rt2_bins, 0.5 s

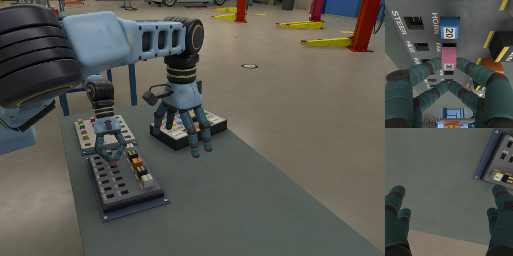R 332 -397 274, 0 0 -100, 0 100 0, 112, tips 19 -66 131, 19 66 131, -19 66 131, -19 -66 131. L 330 -64 60, -14 -43 -89, 95 -30 0, 14, tips 19 15 130, 19 -15 130, -19 -7 128, -19 6 128. Base. Camera -56 -840 599, 61 64 -46, 73 -68 2

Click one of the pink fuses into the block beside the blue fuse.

0 128 128 128 128 128 128 0 128 128 128 128 128 128 128 128 128 128 128 128 129 129 122 127 126 128 254 128 128 128 128 128 128 128 128 128 128 128 128 128 128 128
